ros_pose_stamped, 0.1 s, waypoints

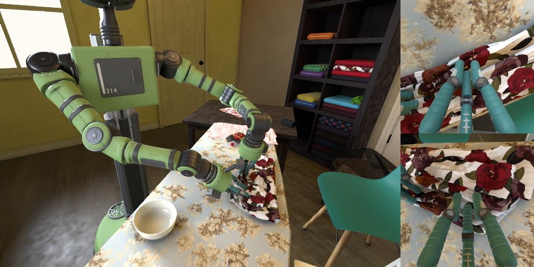R 517 274 25, 24 75 -62, 97 -17 17, 21. L 428 360 26, -22 2 -98, -70 69 17, 13. Camera 892 -104 478, -79 45 -41, 49 87 -1
right_pose: {position: {x: 0.5171, y: 0.2743, z: 0.0253}, orientation: {x: -0.663, y: -0.607, z: -0.380, w: 0.219}}
right_gripper: {position: 0.0210}
left_pose: {position: {x: 0.4280, y: 0.3596, z: 0.0258}, orientation: {x: 0.388, y: -0.915, z: -0.053, w: 0.096}}
left_gripper: {position: 0.0134}

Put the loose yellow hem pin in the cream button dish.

right_pose: {position: {x: 0.5173, y: 0.2742, z: 0.0245}, orientation: {x: -0.661, y: -0.606, z: -0.381, w: 0.225}}
left_pose: {position: {x: 0.4292, y: 0.3600, z: 0.0263}, orientation: {x: 0.392, y: -0.913, z: -0.052, w: 0.097}}
left_gripper: {position: 0.0063}
